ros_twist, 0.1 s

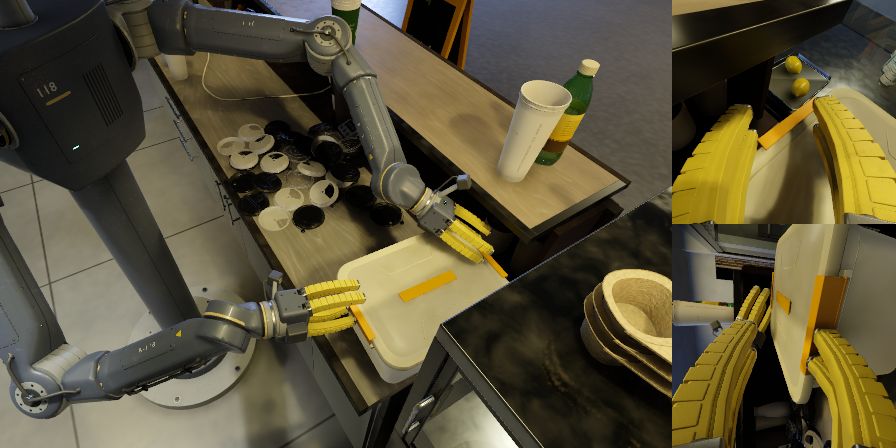R 728 -68 212, 71 68 -20, -12 -16 -98, 54. L 924 193 198, 91 1 -41, 15 -94 32, 57. Camera 854 -445 905, -26 59 -76, 91 42 1

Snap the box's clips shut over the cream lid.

right_twist: {linear: {x: -0.059, y: -0.073, z: 0.002}, angular: {x: 0.00, y: 0.00, z: 0.00}}
right_gripper: {position: 0.052}
left_twist: {linear: {x: 0.000, y: -0.002, z: 0.000}, angular: {x: 0.00, y: 0.00, z: 0.00}}
left_gripper: {position: 0.055}
